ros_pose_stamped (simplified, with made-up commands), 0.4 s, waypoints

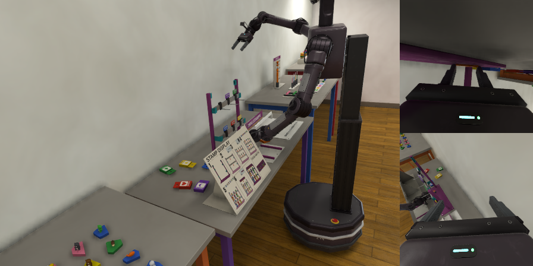R 628 -224 581, 51 54 -66, 75 -66 4, 110. L 576 325 16, 81 34 -47, -39 92 0, 48. Base. Camera 39 1716 800, 41 -82 -39, -91 -40 -11
right_pose: {position: {x: 0.6285, y: -0.2240, z: 0.5813}, orientation: {x: -0.828, y: -0.382, z: -0.380, w: 0.154}}
right_gripper: {position: 0.1100}
left_pose: {position: {x: 0.5764, y: 0.3250, z: 0.0162}, orientation: {x: -0.171, y: 0.840, z: 0.102, w: 0.504}}
left_gripper: {position: 0.0480}
base: {forward: 0.0000, left: 0.0000, turn_left: 0.000}

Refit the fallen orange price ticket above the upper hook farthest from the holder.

right_pose: {position: {x: 0.6281, y: -0.2235, z: 0.5816}, orientation: {x: -0.828, y: -0.382, z: -0.380, w: 0.153}}
left_pose: {position: {x: 0.5627, y: 0.3193, z: 0.0155}, orientation: {x: -0.114, y: 0.852, z: 0.067, w: 0.507}}
left_gripper: {position: 0.0476}
base: {forward: 0.0001, left: 0.0001, turn_left: 0.000}
